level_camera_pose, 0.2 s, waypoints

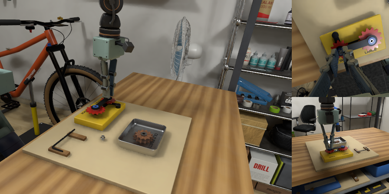R -102 283 655, 0 100 -1, -40 -1 -92, 13. Base. Camera 372, 4 41 91, 100 -10 0
R474571414500600499460499408013 B500500500

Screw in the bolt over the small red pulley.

R474571414500600499493499400013
